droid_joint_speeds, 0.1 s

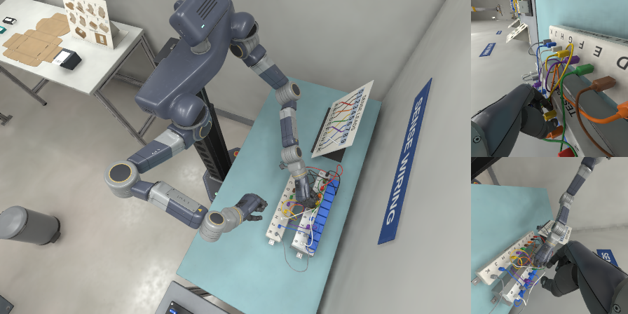R joints 98 103 -99 96 -28 66 47, 402 -374 309, 57 10 -81, -17 98 0, 9, tips 15 30 124, 15 65 125, 6 43 74, -10 40 66, -21 39 60. L joints -11 47 -67 60 6 -32 -26, 574 -198 115, 82 2 -58, 2 100 7, 6, tips 16 -32 124, 15 -63 125, 6 -43 74, -10 -40 66, -22 -40 58. Torso joints 737. Base. Camera 514 -567 1222, -28 35 -89, 90 43 -12

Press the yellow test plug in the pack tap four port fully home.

[0.01, 0.00, 0.00, 0.01, 0.00, 0.00, 0.00, 0.90, 0.000, 0.000, 0.000, 0.000, 0.000, 0.000, 0.000, 0.000, 0.000, 0.000, 0.000, 0.000, 0.000, 0.000, 0.000, 0.08, -0.01, 0.00, 0.39, 0.01, -0.34, -0.03, 0.83, -0.005, 0.009, 0.000, -0.004, -0.013, -0.002, 0.000, 0.000, 0.000, 0.000, 0.000, 0.000, 0.000, 0.000, 0.000, 0.000, 0.000, 0.000, 0.00]
